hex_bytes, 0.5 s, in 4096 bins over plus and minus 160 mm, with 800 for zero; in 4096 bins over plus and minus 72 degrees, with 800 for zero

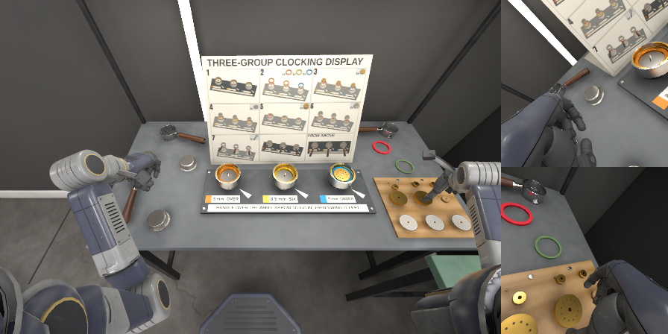R 591 597 351, 0 100 0, 76 0 65, 44, tips 15 6 124, 15 87 126, 6 44 74, -10 41 66, -22 39 59. L -293 538 350, 0 100 1, -19 1 -98, 4, tips 18 -33 106, 18 -61 108, 7 -43 74, -10 -40 66, -21 -39 60. Base. Head 0 53. Camera 659, 0 80 60, 100 0 0

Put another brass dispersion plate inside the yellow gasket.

8047F89507EA7F980E8A5800800800800800800800800800800800800800800800800800800800800800F37800800800800800800800800800800800800800800800800800800800800
